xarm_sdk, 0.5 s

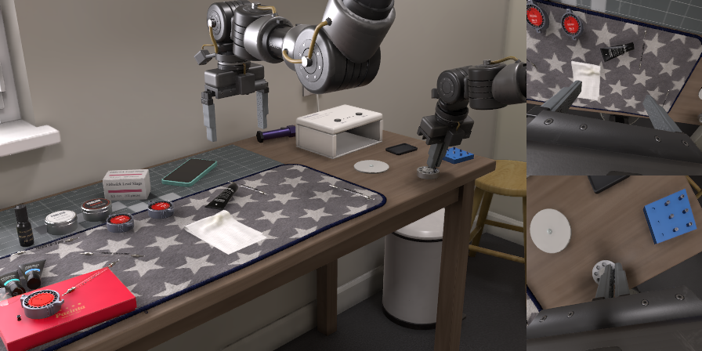R 472 -243 31, 33 -9 -94, -27 -96 0, 5. L 595 218 182, 0 0 -100, 0 -100 0, 110. Camera -391 874 546, 75 -55 -37, -60 -80 -4
right.set_servo_cartesian([472.5, -242.9, 31.4, 179.9, -19.8, -15.5])
right.set_gripper_position(37)
left.set_servo_cartesian([594.6, 217.7, 182.4, 180.0, 0.0, 0.0])
left.set_gripper_position(850)

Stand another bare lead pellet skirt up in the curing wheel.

right.set_servo_cartesian([473.1, -243.0, 29.4, 179.9, -19.8, -15.5])
right.set_gripper_position(99)
left.set_servo_cartesian([594.6, 217.6, 182.4, 180.0, 0.0, 0.0])
